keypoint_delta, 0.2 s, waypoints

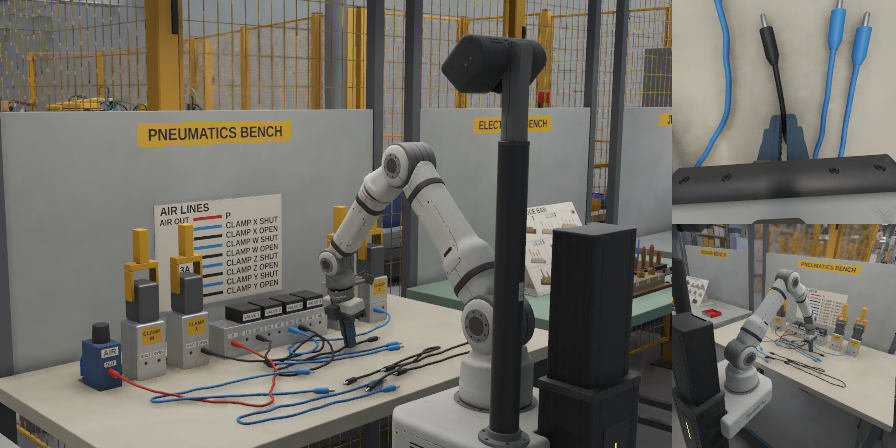R 38 615 2109, 16 98 13, 63 -1 -77, 5. Base. Camera 633, 0 15 99, 100 0 0

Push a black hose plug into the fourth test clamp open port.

R504500499506500493497500499 B500500500
